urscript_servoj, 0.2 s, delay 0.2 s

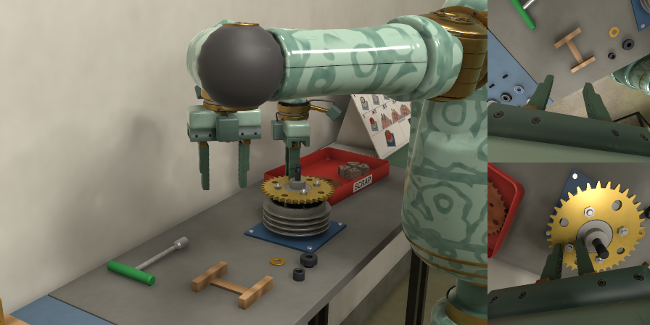R joints 68 16 -77 97 107 -121 -103, 419 -25 957, 0 0 -100, -66 75 0, 21. L joints 105 71 -103 128 122 -103 44, 360 305 1052, 0 1 -100, -71 -70 0, 49. Torso joints 391. Base. Camera -196 1081 1402, 53 -79 -32, -83 -56 0
servoj([1.1934, 0.2738, -1.3526, 1.6961, 1.8625, -2.1073, -1.7978]) # right
rq_move(206) # right
servoj([1.8258, 1.2388, -1.8057, 2.2340, 2.1279, -1.7926, 0.7593]) # left
rq_move(141) # left
set_torso([0.391])
set_base([0.000, 0.000, 0.0000])

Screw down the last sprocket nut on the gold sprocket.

servoj([1.1169, 0.2540, -1.2665, 1.6943, 1.8531, -2.2146, -2.6026]) # right
rq_move(233) # right
servoj([1.8221, 1.2381, -1.8068, 2.2329, 2.1235, -1.7893, 0.7574]) # left
set_torso([0.392])
set_base([0.000, 0.000, 0.0001])
